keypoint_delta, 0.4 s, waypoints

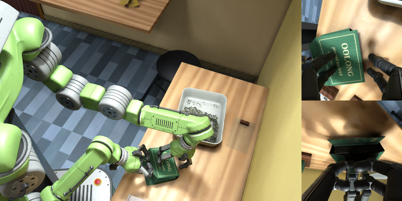R -8 1061 483, 64 76 13, -20 0 98, 0, tips 2 1 145, 18 11 109, -18 11 108, -18 -11 108. L 76 1076 509, -33 94 -1, 94 33 2, 70, tips 18 43 147, 18 -43 147, -18 -45 147, -18 43 147. Base. Camera 1907, 0 80 60, 100 0 0

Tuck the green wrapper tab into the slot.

R502499500501499499501499499t498496501i500500500m500500500r500500500 L499503500505501501496499501t500500500i500499500m500496500r500500500 B500500500
